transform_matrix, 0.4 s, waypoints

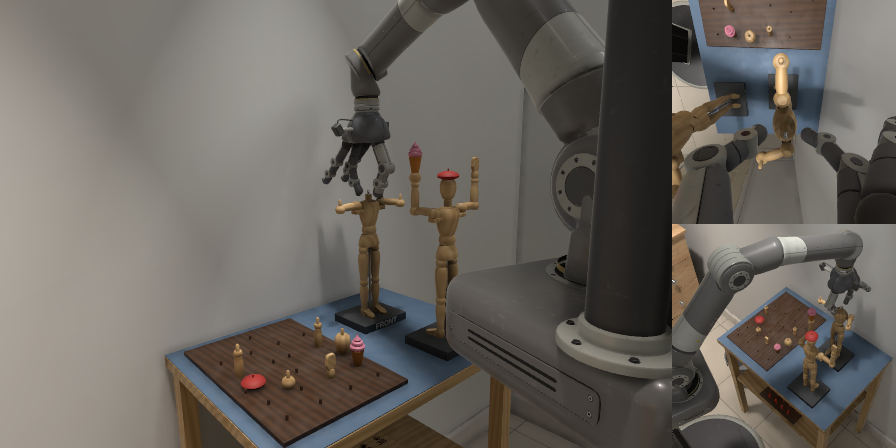R 697 3 337, 2 -1 -100, 96 27 2, 45, tips 0 -35 176, 30 125 157, 0 33 178, -30 124 157. Camera -278 472 454, 91 -36 -19, -37 -93 -3
matrix: -0.273 0.962 0.024 0.697 0.962 0.273 -0.012 0.003 -0.018 0.020 -1.000 0.337; gripper: 0.045; thumb: 0.000 -0.035 0.176; index: 0.030 0.125 0.157; middle: 0.000 0.033 0.178; ring: -0.030 0.124 0.157

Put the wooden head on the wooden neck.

matrix: -0.406 0.914 0.019 0.657 0.914 0.406 -0.007 0.056 -0.014 0.015 -1.000 0.365; thumb: 0.000 -0.034 0.176; middle: 0.000 0.034 0.178
